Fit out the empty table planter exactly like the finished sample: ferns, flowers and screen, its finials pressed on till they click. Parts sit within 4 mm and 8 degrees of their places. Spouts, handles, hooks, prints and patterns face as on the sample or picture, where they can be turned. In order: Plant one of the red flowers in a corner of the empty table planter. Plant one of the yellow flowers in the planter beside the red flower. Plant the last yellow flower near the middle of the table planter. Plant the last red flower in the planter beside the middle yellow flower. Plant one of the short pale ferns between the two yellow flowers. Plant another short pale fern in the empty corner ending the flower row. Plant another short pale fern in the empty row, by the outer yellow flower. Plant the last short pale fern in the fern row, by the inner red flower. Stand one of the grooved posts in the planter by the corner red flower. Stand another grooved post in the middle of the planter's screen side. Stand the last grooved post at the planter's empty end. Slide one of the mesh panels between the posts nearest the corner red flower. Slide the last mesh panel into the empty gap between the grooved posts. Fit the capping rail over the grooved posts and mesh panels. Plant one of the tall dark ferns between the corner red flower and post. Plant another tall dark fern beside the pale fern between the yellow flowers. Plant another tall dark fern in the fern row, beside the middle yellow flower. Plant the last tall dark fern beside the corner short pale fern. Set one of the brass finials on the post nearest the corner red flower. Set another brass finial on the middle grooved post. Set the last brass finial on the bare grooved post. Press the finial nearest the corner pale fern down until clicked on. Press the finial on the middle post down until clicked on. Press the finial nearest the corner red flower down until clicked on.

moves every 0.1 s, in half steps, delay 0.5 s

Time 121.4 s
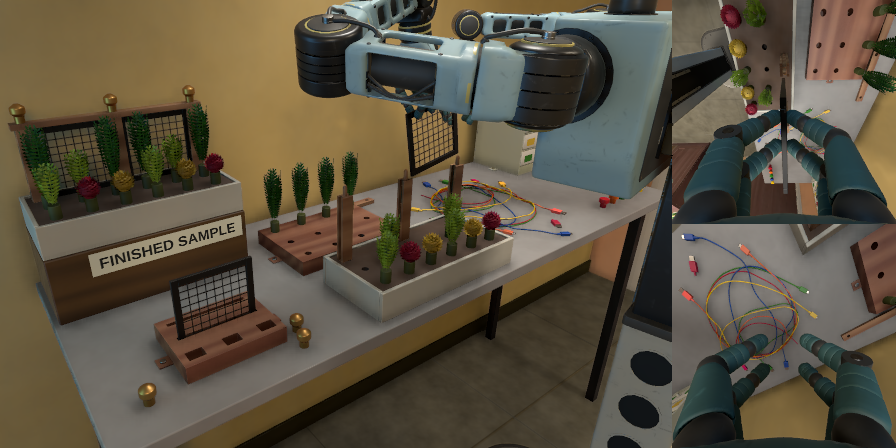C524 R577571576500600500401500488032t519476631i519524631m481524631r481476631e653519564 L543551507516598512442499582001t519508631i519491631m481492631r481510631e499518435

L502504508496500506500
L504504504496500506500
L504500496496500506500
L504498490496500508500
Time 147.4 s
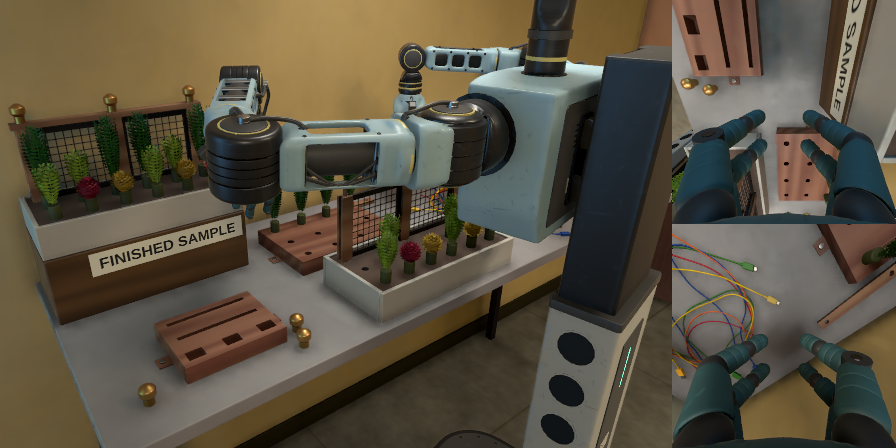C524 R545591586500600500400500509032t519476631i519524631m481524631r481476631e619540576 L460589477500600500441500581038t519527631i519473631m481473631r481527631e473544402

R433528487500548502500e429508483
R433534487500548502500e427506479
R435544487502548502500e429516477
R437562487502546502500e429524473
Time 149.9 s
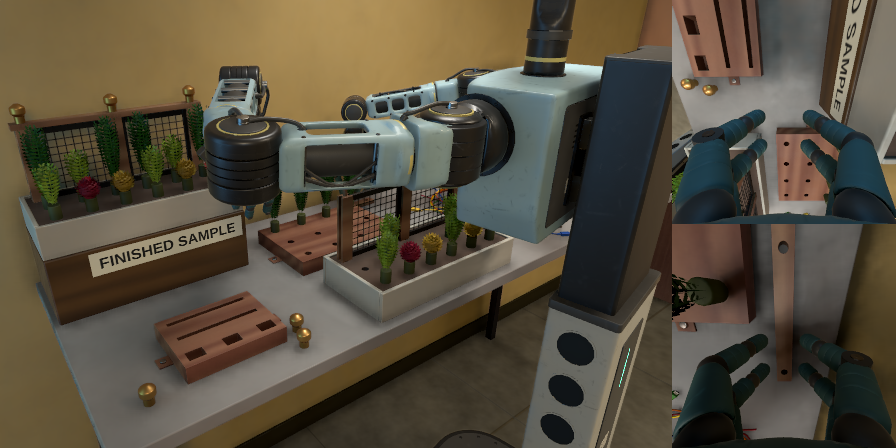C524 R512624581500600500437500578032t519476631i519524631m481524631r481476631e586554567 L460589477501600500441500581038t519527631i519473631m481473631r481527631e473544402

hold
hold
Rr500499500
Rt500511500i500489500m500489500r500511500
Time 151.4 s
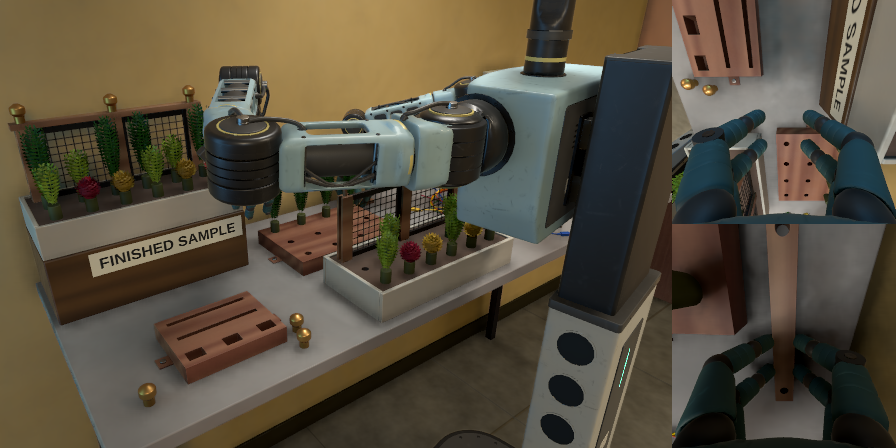C524 R512631582500600500437500578017t519483630i519517630m481517630r481483630e585557566 L460589477501600500441500581038t519527631i519473631m481473631r481527631e473544402

R504440498
R504448498
R502464500
R502478500
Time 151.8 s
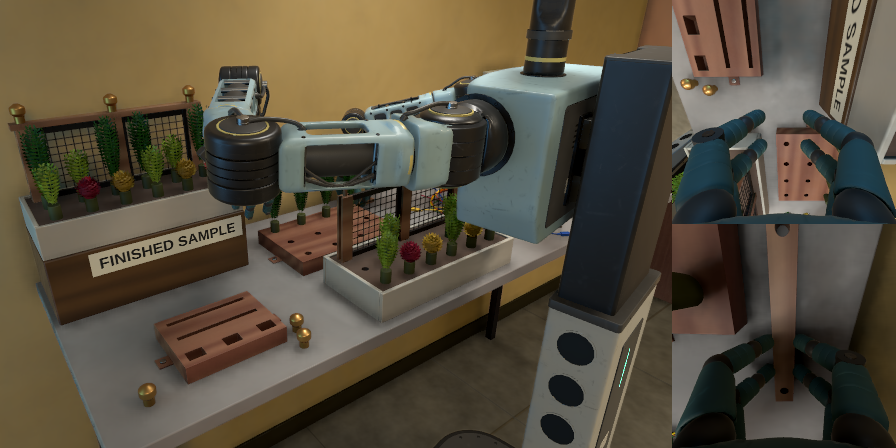C524 R512629582500600500438500578017t519483630i519517630m481517630r481483630e586556566 L460590477501600500441500581038t519527631i519473631m481473631r481527631e473544402

R502490500
hold
hold
hold
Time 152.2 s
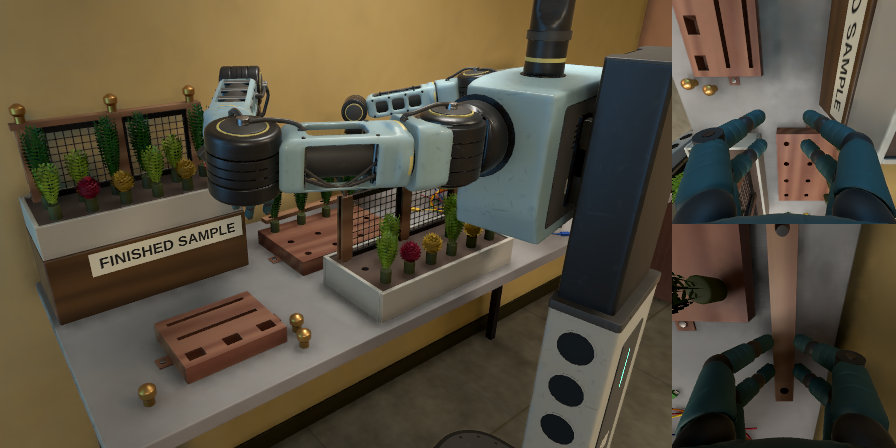C524 R512620581500600500438500578017t519483630i519517630m481517630r481483630e587551568 L460589477501600500441500581038t519527631i519473631m481473631r481527631e473544402

hold
R504500500
R504500502
hold
hold
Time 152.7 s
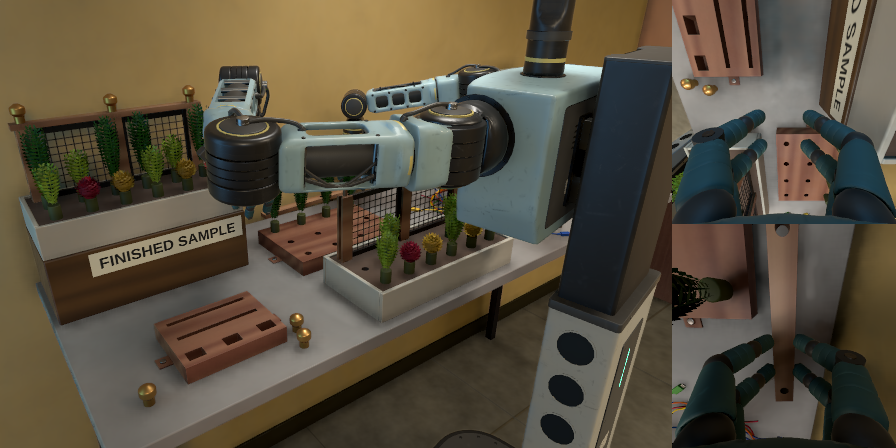C524 R512618582500600500438500578017t519483630i519517630m481517630r481483630e587551568 L460589477501600500441500581038t519527631i519473631m481473631r481527631e473544402

hold
R504478498
R504452498
R504416500
R502388500
R502368498
R502360498e496438494
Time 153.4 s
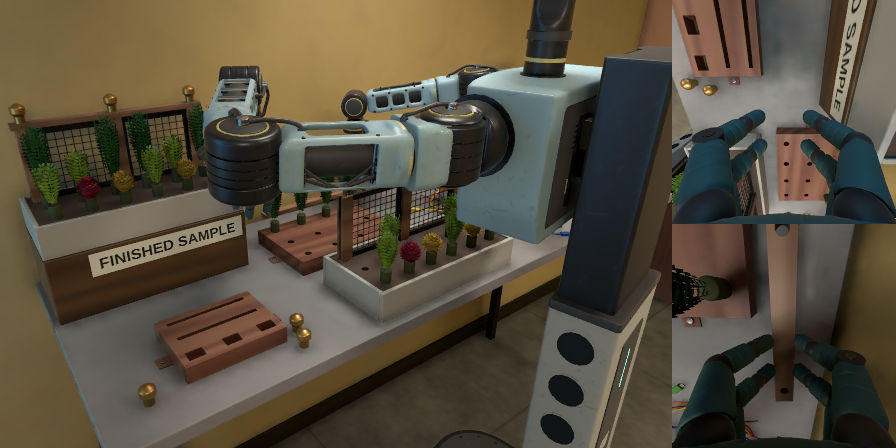C524 R512618582500600500438500578017t519483630i519517630m481517630r481483630e587550568 L460589477501600500441500581038t519527631i519473631m481473631r481527631e473544402

R508360492e500438494
R517366479e506438496
R534384454
R553406429
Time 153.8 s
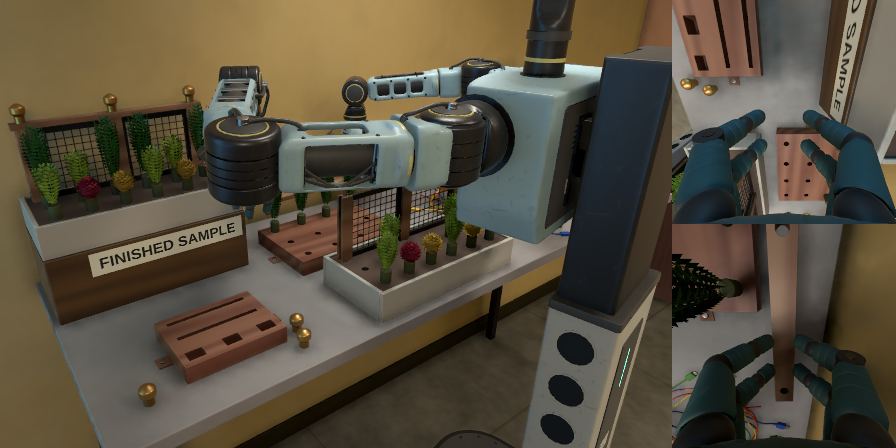C524 R512605582500600500438500578017t519483630i519517630m481517630r481483630e588544569 L460589477501600500441500581038t519527631i519473631m481473631r481527631e473544402

R570434409
R581456396500502500500
R585474390e561486517
R587482386498502498500e557486513
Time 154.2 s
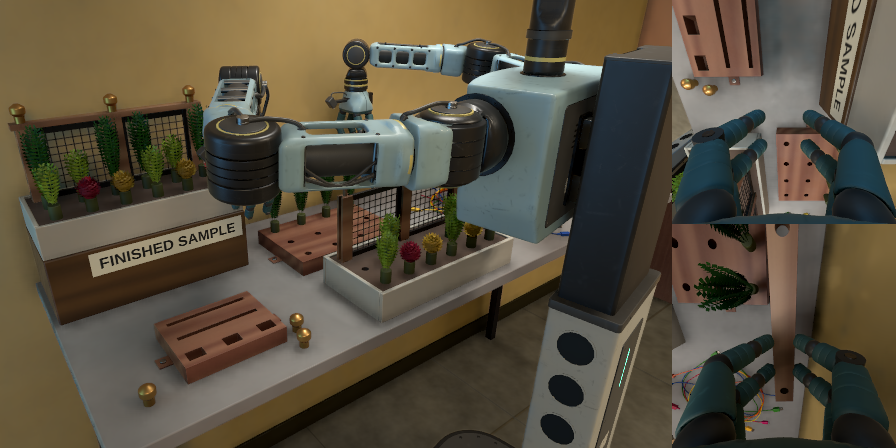C524 R514582580500600500437500578017t519483630i519517630m481517630r481483630e590534569 L460590477501600500441501581038t519527631i519473631m481473631r481527631e473544402

R587486384
R587486384498502498500
R587486384
R587488386498502498500
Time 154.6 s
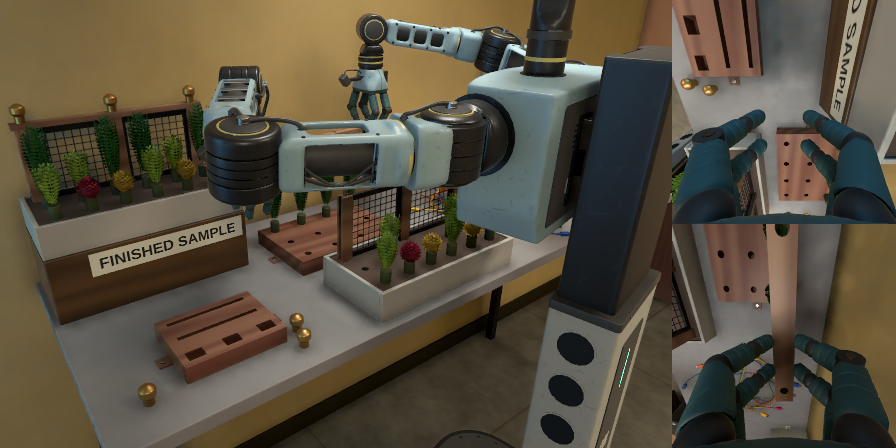C524 R524571565499600501438499578017t519483630i519517630m481517630r481483630e601530572 L460589477501600500441500581038t519527631i519473631m481473631r481527631e473544402

R587490386e520484499
R583496390496502498500e514480495
R572506405
R560514421
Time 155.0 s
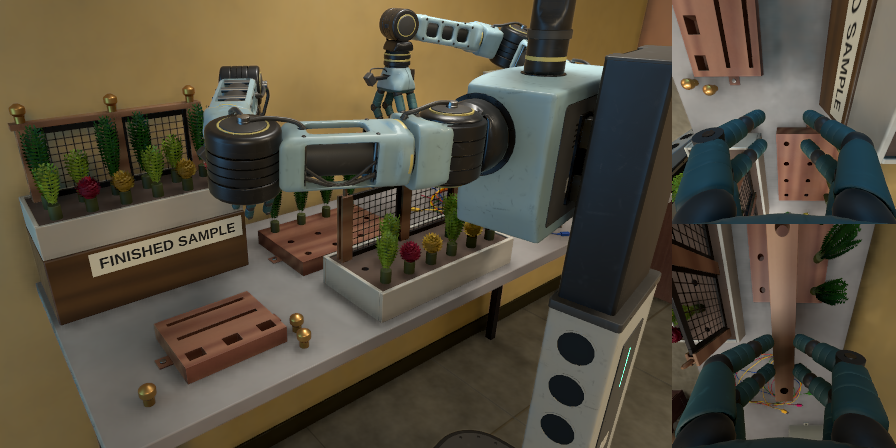C524 R538569547499600502438498579017t519483630i519517630m481517630r481483630e609528573 L460589477501600500441501581038t519527631i519473631m481473631r481527631e473544402

R542522446498502498500
R526526467
R515526483
R508520492
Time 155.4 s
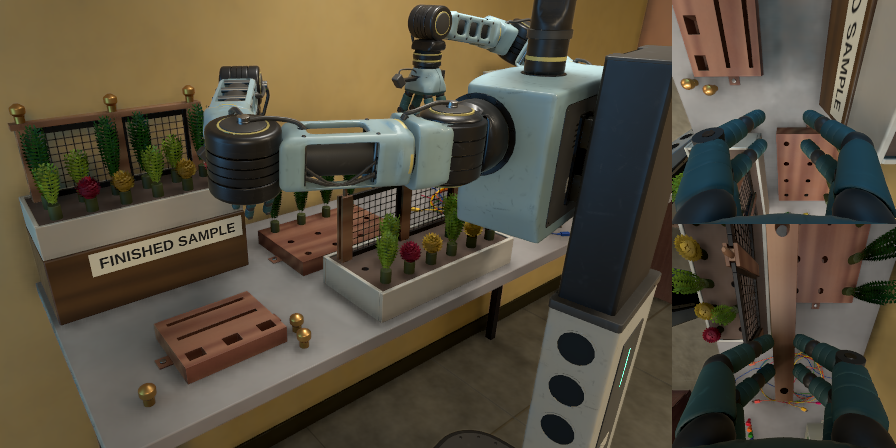C524 R551567528499600502439498579017t519483630i519517630m481517630r481483630e612525573 L460589477501600500441501581038t519527631i519473631m481473631r481527631e473544402

hold
R504506498498500500500
hold
hold
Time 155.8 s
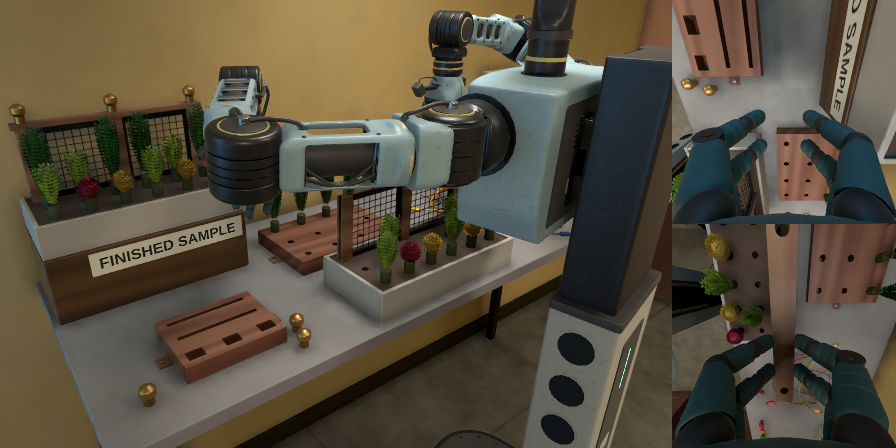C524 R557571520500600501440499580017t519483630i519517630m481517630r481483630e611525573 L460589477501600500441500581038t519527631i519473631m481473631r481527631e473544402

hold
R502508500
R502518500
R502522500
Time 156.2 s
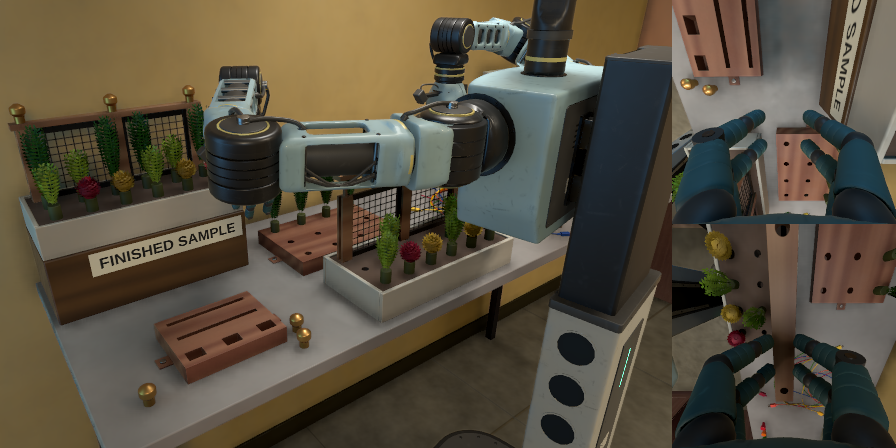C524 R558573519500600501440500580017t519483630i519517630m481517630r481483630e611526573 L460589477501600500441500581038t519527631i519473631m481473631r481527631e473544402

R502522500
R502520500
R504518500
R504520500
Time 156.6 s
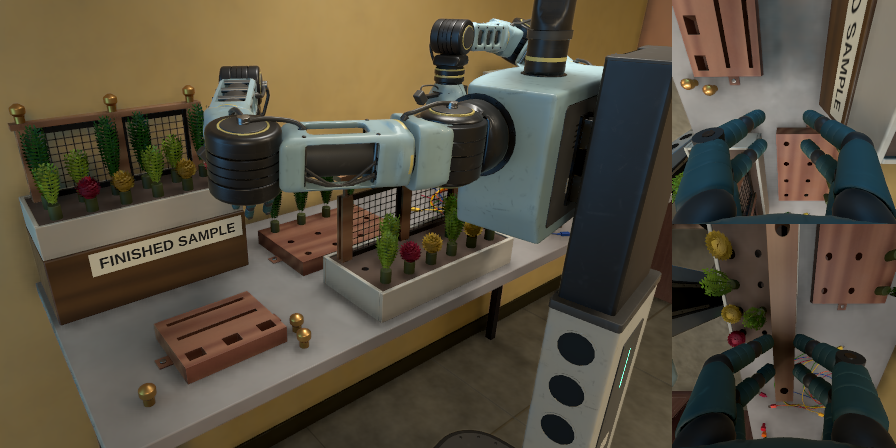C524 R558574519501600500440500580017t519483630i519517630m481517630r481483630e611526573 L460589477501600500441500581038t519527631i519473631m481473631r481527631e473544402

R504522500
R502522500
R502520500
R502514500
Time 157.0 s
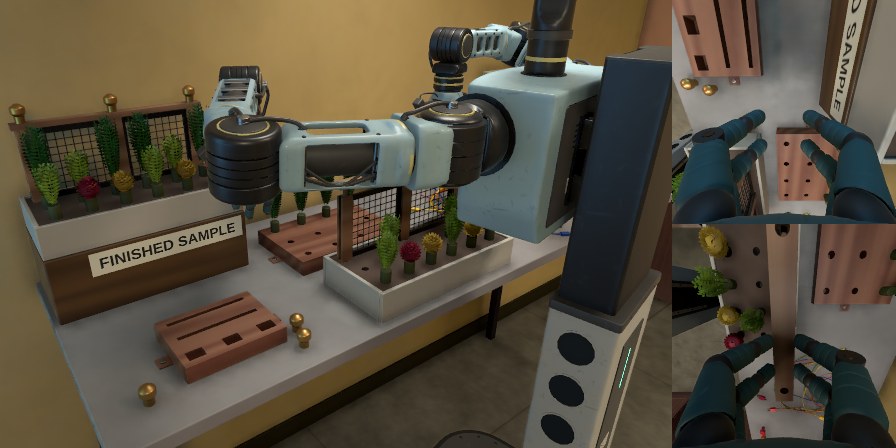C524 R558578519501600500440500580017t519483630i519517630m481517630r481483630e611528574 L460589477501600500441500581038t519527631i519473631m481473631r481527631e473544402

R502508500
hold
hold
Rt500511496i500482493m500483493r500518493
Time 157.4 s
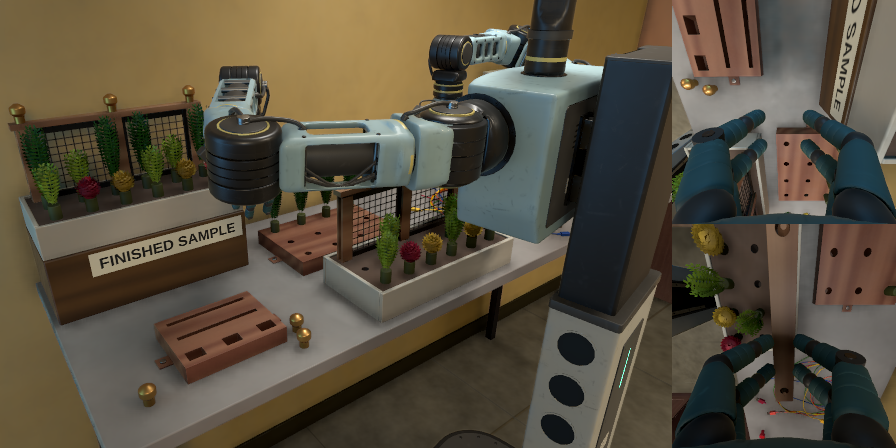C524 R558581519501600500440500580017t519483630i519517630m481517630r481483630e611530574 L460589477501600500441500581038t519527631i519473631m481473631r481527631e473544402

Rt500504499i500494498m500494498r500506498
Rt500499500i500501500m500501500r500499500
Rt500497500i500503500m500503500r500497500
Rt500495500i500505500m500505500r500495500
Rt500492500i500508500m500508500r500492500
Rt500493501m500507501r500493501
Ri500505501
R502496500
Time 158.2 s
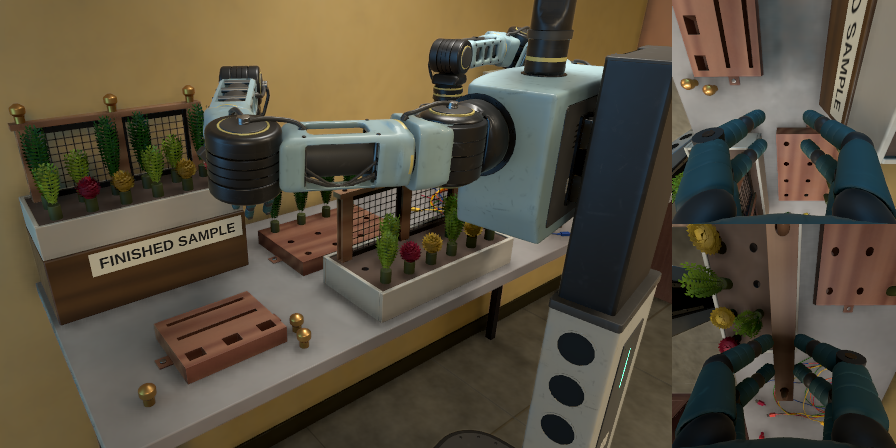C524 R558582519500600500440500580020t519482630i519518630m481518630r481482630e611530574 L460589477501600500441500581038t519527631i519473631m481473631r481527631e473544402

R502482500
R498464502m500501500
R479454515
R453454530
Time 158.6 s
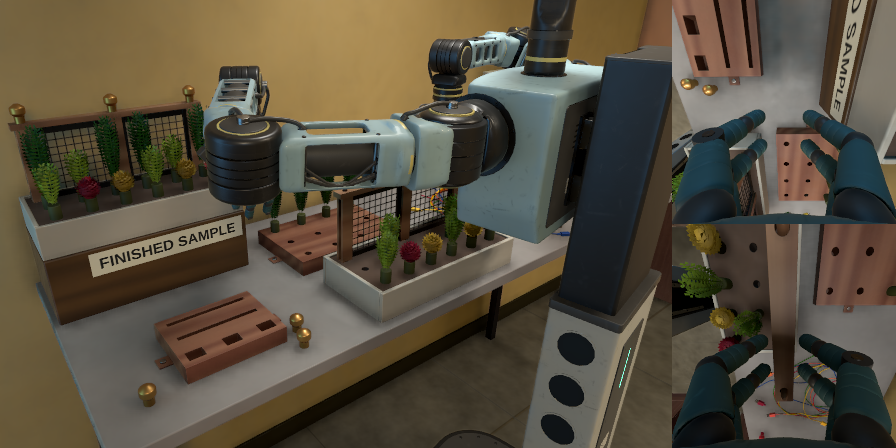C524 R558583519500600500440500580035t519474630i519525630m481525631r481475631e611530574 L460589477501600500441500581038t519527631i519473631m481473631r481527631e473544402

R428466547
R413482556e464496492 L502500500
R413494558e462498492
R422498554
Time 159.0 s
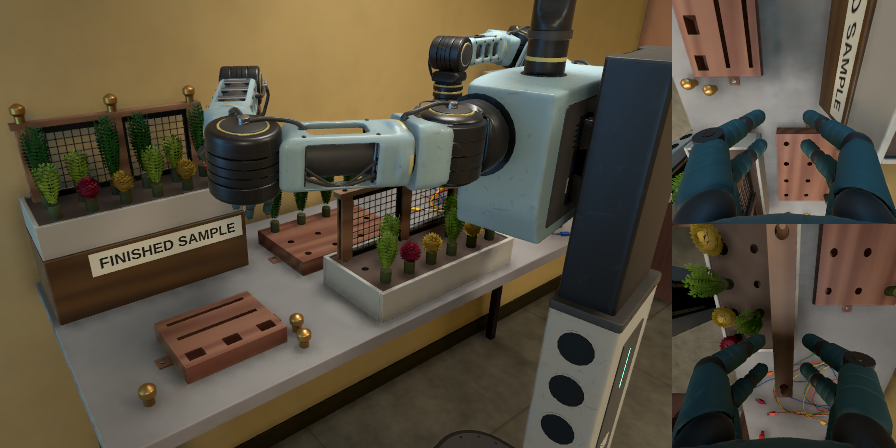C524 R557579520500600500440500580038t519473631i519527631m481527631r481474631e611529574 L460589477501600500441500581038t519527631i519473631m481473631r481527631e473544402

R442500541
R459500528
R477500515
R490500508
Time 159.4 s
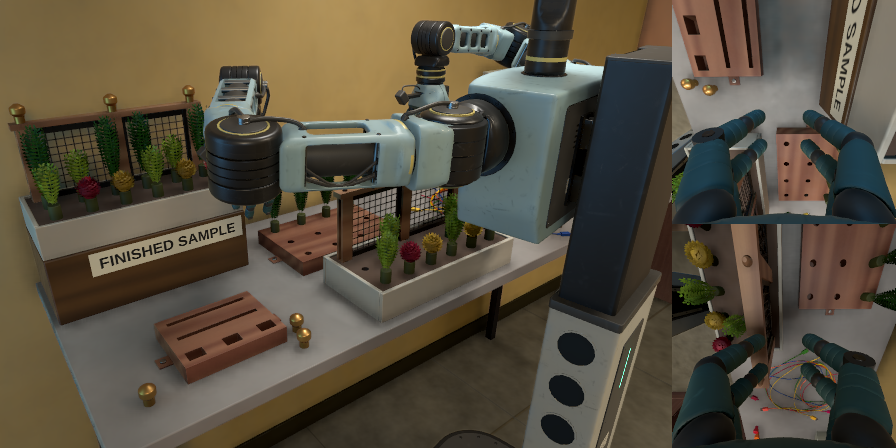C524 R546574527501600499440501580038t519473631i519527631m481527631r481474631e605528572 L460590477501600500441500581038t519527631i519473631m481473631r481527631e473544402

hold
hold
hold
B499499500
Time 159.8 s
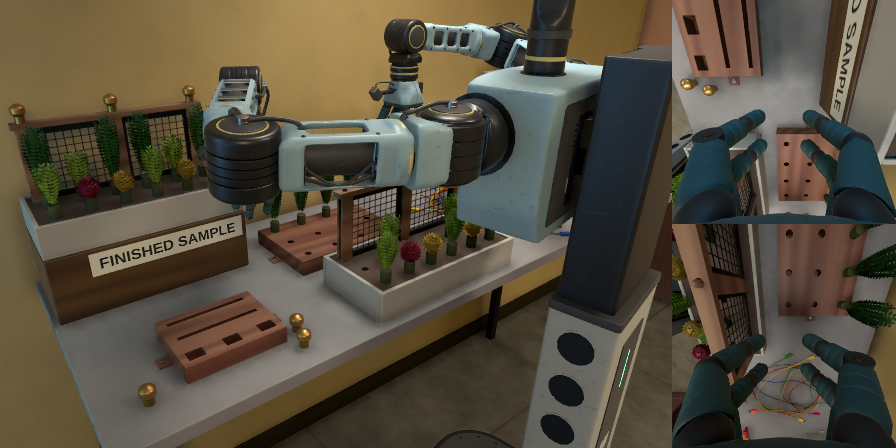C524 R536574534501600500440501580038t519473631i519527631m481527631r481474631e601528571 L460590477501600500441500581038t519527631i519473631m481473631r481527631e473544402

B494492500
B486480500
R510498500500500502500 B479470500
B478467500
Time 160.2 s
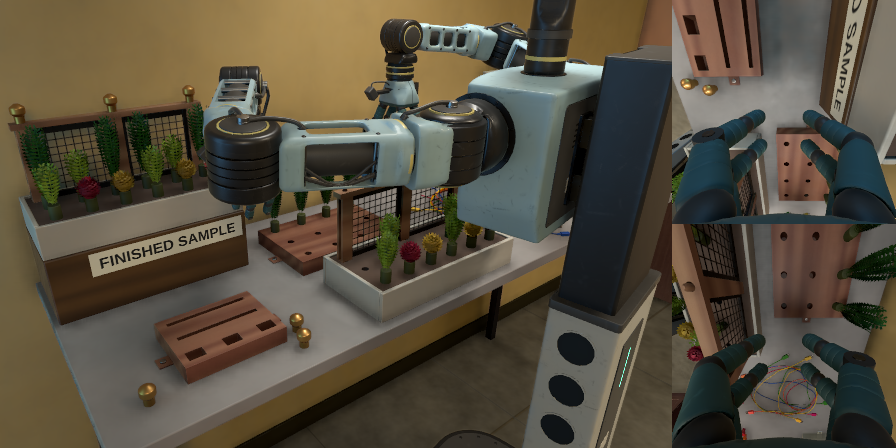C524 R535574535500600500440500580038t519473631i519527631m481527631r481474631e601528571 L460590477501600500441500581038t519527631i519473631m481473631r481527631e473544402

R510498502 B482473500
B490486500
hold
hold
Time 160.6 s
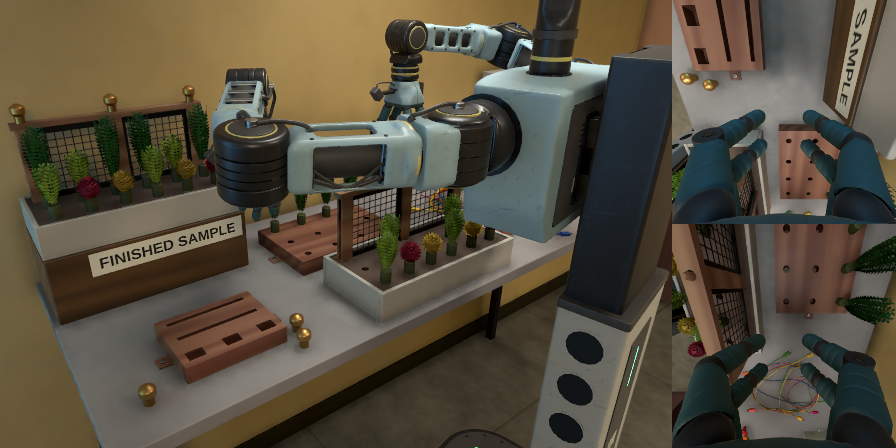C524 R543574536501600500440500580038t519473631i519527631m481527631r481474631e610528573 L468590479501600500441501581038t519527631i519473631m481473631r481527631e482543404

hold
hold
hold
hold
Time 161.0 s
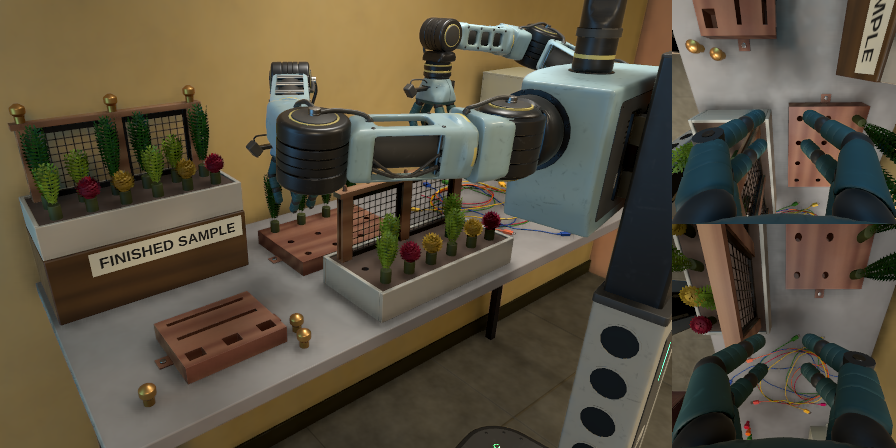C524 R554574539500600500440500580038t519473631i519527631m481527631r481474631e619528575 L479589481500600500441500581038t519527631i519473631m481473631r481527631e491544406

hold
hold
R490486502500494500500
R482474509500488500500
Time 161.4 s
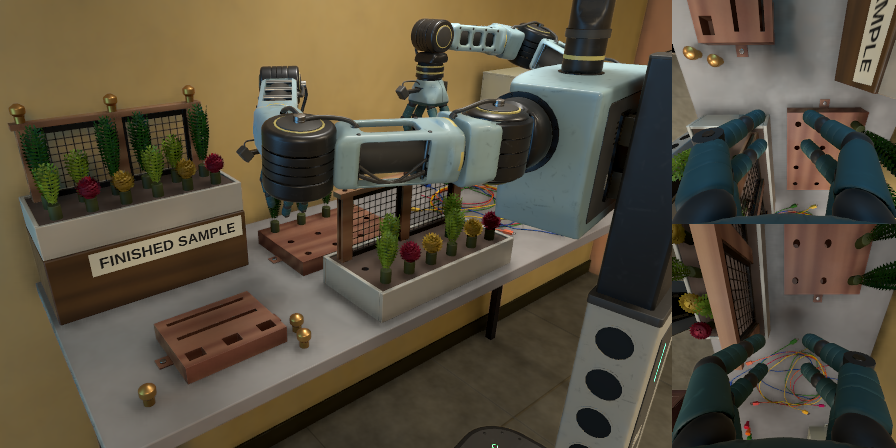C524 R552574538500600500440500580038t519473631i519527631m481527631r481474631e618528575 L478589481500600500441500581038t519527631i519473631m481473631r481527631e491544406

R459472520500476500500
R437480531500466500500
R420494538500458502500
R412504540500454502500
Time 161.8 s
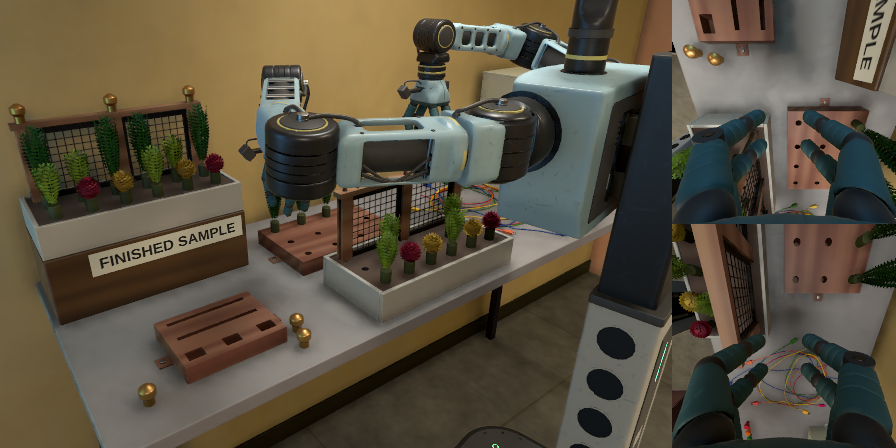C524 R551574538500600500439500579038t519473631i519527631m481527631r481474631e618528575 L477590481501600500441500581038t519527631i519473631m481473631r481527631e491544406

R410510542502452502500
R412514542502452502500
R412516542502452502500e432508459
R410518542502452502500e430508451
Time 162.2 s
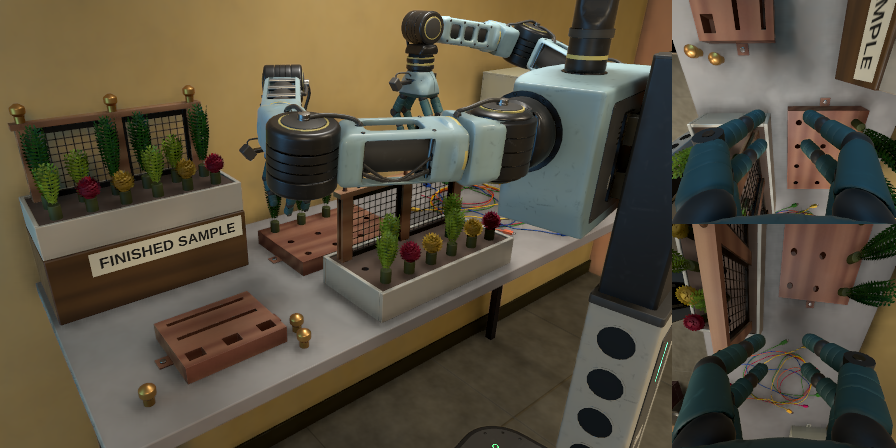C524 R542570542500600500427501568038t519473631i519527631m481527631r481473631e612528573 L478590481500600500441500581038t519527631i519473631m481473631r481527631e491544406

R410524542502452502500e425512443
R414532540500454502500e425520437
R429548533502462502500
R449560524502470504500
